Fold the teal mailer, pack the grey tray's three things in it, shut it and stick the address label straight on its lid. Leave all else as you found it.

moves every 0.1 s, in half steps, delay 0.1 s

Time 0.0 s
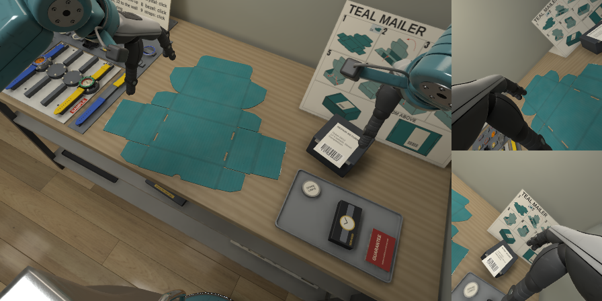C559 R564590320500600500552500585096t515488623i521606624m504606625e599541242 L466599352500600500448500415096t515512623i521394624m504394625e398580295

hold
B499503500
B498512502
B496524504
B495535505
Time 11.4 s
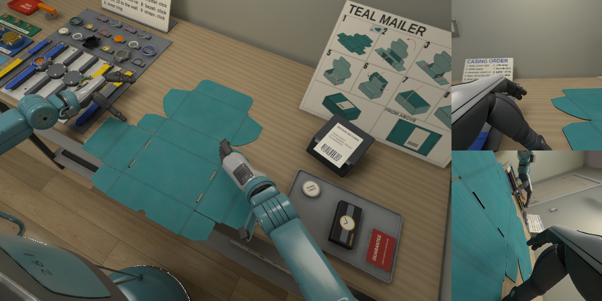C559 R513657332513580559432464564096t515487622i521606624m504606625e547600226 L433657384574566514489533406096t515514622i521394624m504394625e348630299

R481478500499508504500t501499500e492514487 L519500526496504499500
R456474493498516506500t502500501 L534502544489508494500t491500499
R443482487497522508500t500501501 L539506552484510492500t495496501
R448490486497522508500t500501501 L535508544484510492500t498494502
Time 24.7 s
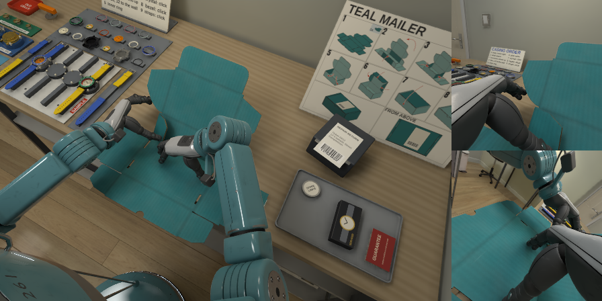C559 R477661331494600496410496544096t514488622i521605625m504608625e513616256 L453650362571563531527517405096t516513622i521394624m504394625e367638279

Rt495505501 L436506433488524492500t499500500
Rm498498501 L449510416489530490500t499500500
Rt496506500m498498501 L460508408491532490500
L468510404491532490500
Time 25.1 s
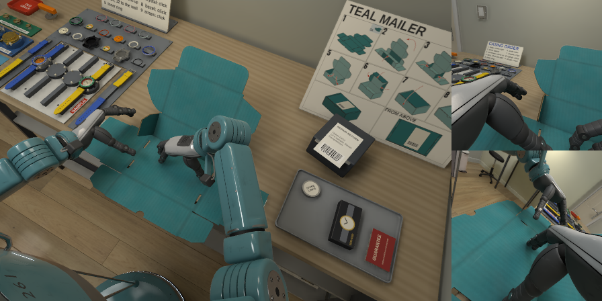C559 R476661331493600496410496544096t514488622i521605625m504608625e513617256 L441650345579560514510509401096t516512623i521394624m504394625e343633273

Rm498497501 L471510401491534490500e403452492
L471510401491534490500e410446498
Rm498495501 L472510403491532488500e420446498
Rt496506501 L477514401492530487500
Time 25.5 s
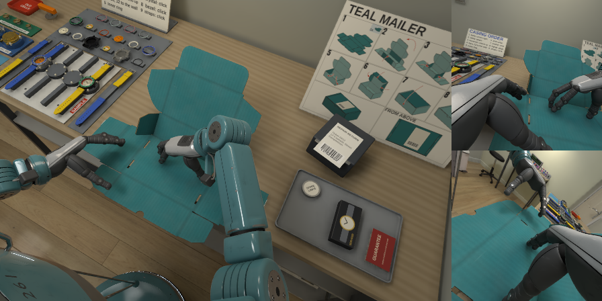C559 R477661331494600495410497544096t514489622i521605625m504609625e513616256 L435652323583554491487503401096t516512623i521394624m504394625e325622271

Rt496505501m499495502 L484516399493526485500
R503524499496500499500t498505501 L495522399491520482500
Rm499495502 L503526401492514480500
Rm499494502 L505522419494508481500
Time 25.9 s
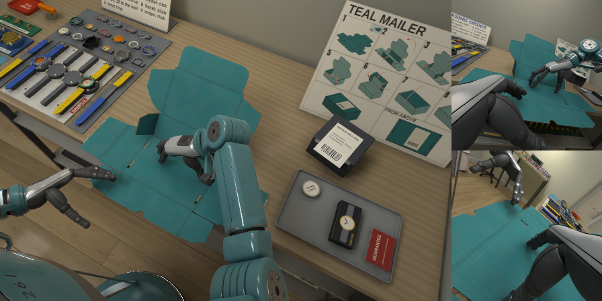C559 R476661331494600496410496544096t514488622i521605625m504608625e513617256 L432655303586545475472500404096t516512623i521394624m504394625e319617266

L506516441495506485500
L504508470496504492500
L503504492
Rm499493502
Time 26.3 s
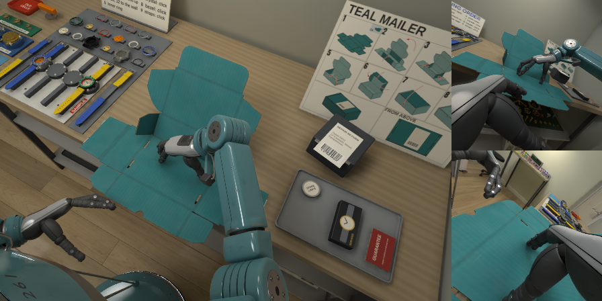C559 R477661331494600496410496544096t514488622i521605625m504608625e513616256 L434657289589534470467500405096t516512623i521394624m504394625e320617258

Rt498505500
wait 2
Rm498492502
L501502504
L502502507
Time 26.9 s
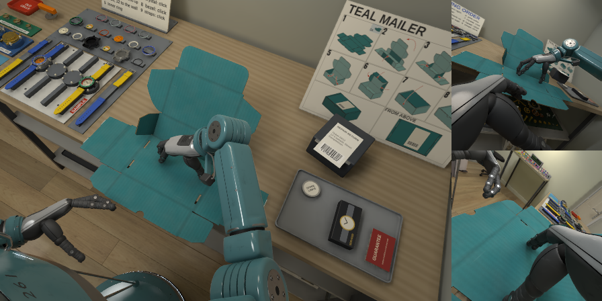C559 R477661331494600496410496544096t514489622i521605625m504608625e513616256 L434658289589534469467500406096t516512623i521394624m504394625e320617258

Rm498492502
Rt499504501 L501502503
Rm499491502
hold
hold
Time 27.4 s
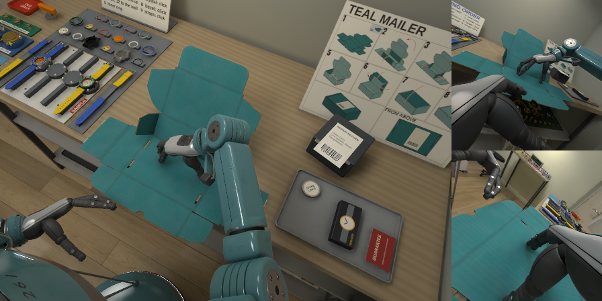C559 R476661331494600496410496543096t514489622i521605625m504607625e513616256 L434658290589534469467500406096t516512623i521394624m504394625e320617258

hold
Rt500504500
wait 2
Rt500504501m498491502
R503524497494500498500
hold
Rt500504501
hold
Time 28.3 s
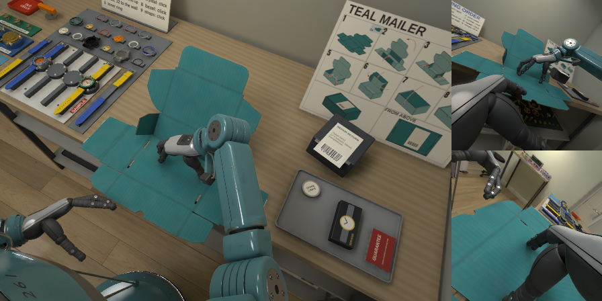C559 R476661331494600495410496543096t514489622i521605625m504607625e513616256 L434658290589534469467500406096t516512623i521394624m504394625e320617258

L502510501499500497500
L503530499498500495500
L508552501497500490500
L515568505496502488500
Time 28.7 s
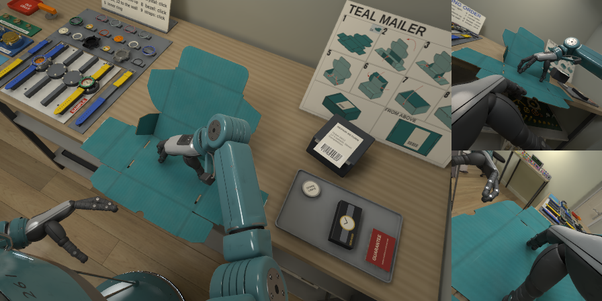C559 R476661331494600495410496543096t514489622i521605625m504607625e513616256 L434663289590530469467500406096t516512623i521394624m504394625e323620258

Rt501504501 L523564514494502487500
Rm498491503 L530534530
L530502536
L521476524500500500500
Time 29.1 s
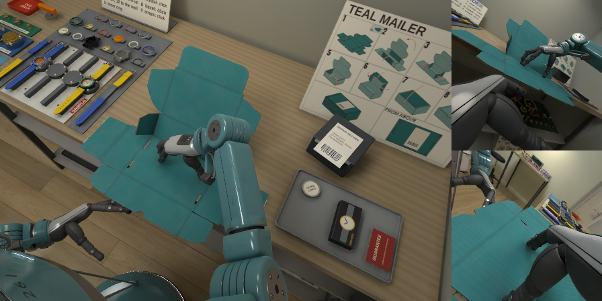C559 R476661331493600496410496543096t515489622i521605625m504606626e513616256 L440671294591524467466500406096t516512623i521394624m504394625e330626264

Rm498491502 L509458510
L503444503501500504500
L504436508505500510500
L511432517507500515500
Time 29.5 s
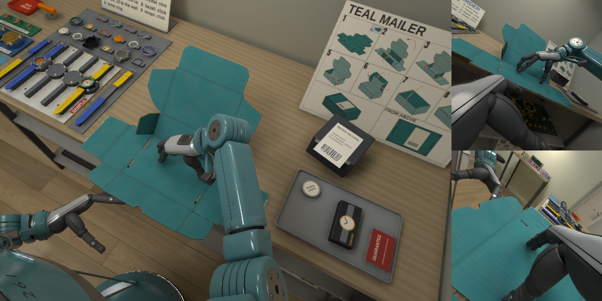C559 R476661331493600496410496543096t515489622i521605625m504606626e513616256 L441662295591526468467499406096t516512623i520395624m504394625e328624265

Rm499491501 L517438529508500520500i502499500
L525448543509500522500i503498499e503504552
L529462550509500522500e516510569
L533476556511500523500i503497499
